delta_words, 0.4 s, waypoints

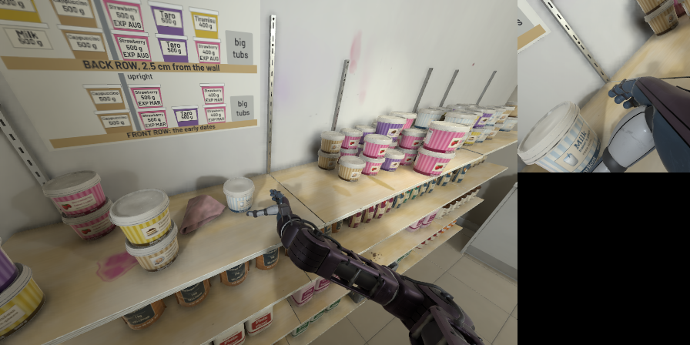R 7 315 408, -81 20 56, 57 0 82, 81, tips 13 -20 99, 18 98 99, 4 99 100, -11 99 97, -24 96 80. Base. Head -11 28. Camera 1688, 0 47 88, 100 0 0

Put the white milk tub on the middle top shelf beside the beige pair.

R left 43 down 5 away 33 cw 1t500500500i500500500m500500500r500500500l500500500 B500500500 E501500
